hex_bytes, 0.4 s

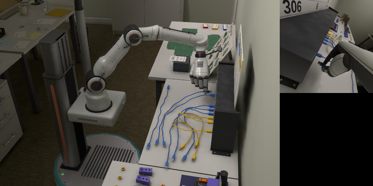R 358 1049 1605, 16 99 -5, -28 0 -96, 0, tips 21 50 176, 23 79 178, 10 64 90, -14 61 80, -31 60 72. Base. Camera 1144, -2 55 83, 100 3 0

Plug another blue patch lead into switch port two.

88C7F681A7FE81F801FFF800800800800800800800800800800800800800800800800800800
